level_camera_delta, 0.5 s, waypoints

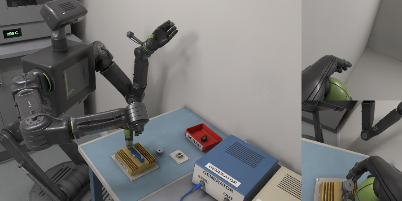R -44 686 820, 0 100 1, -11 -1 99, 26, tips 15 26 125, 23 66 126, 6 67 126, -10 40 66, -22 39 60. L 53 364 1109, 3 -33 -94, -67 69 -26, 96, tips 15 12 123, 21 -106 124, 4 -106 125, -13 -107 122, -28 -104 102. Base. Camera 756, 3 52 85, 100 -5 0

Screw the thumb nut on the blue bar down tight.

R499500500499517500478t502521494i499490497m500489495r500500497l501500497 L500500500t500500500i500500500m500500500r500500500 B500500500
